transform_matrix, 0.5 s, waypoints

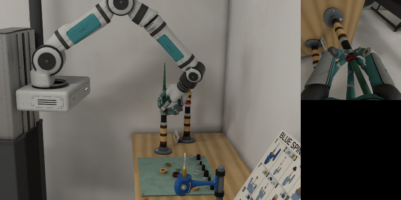R 503 221 201, -51 42 -75, -57 49 66, 28, tips 0 -21 147, 21 -6 147, 13 19 148, -13 17 147, -19 -7 147. Camera 629 -1504 681, -11 96 -25, 99 11 1
matrix: -0.642 -0.575 -0.507 0.503 -0.766 0.486 0.421 0.221 0.004 0.659 -0.752 0.201; gripper: 0.028; thumb: 0.000 -0.021 0.147; index: 0.021 -0.006 0.147; middle: 0.013 0.019 0.148; ring: -0.013 0.017 0.147; little: -0.019 -0.007 0.147

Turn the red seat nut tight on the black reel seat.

matrix: -0.925 -0.286 -0.251 0.499 -0.381 0.698 0.606 0.220 0.002 0.656 -0.754 0.199; gripper: 0.010; thumb: 0.000 -0.014 0.143; index: 0.007 -0.002 0.140; middle: 0.006 0.007 0.141; ring: -0.006 0.008 0.141; little: -0.008 -0.002 0.140
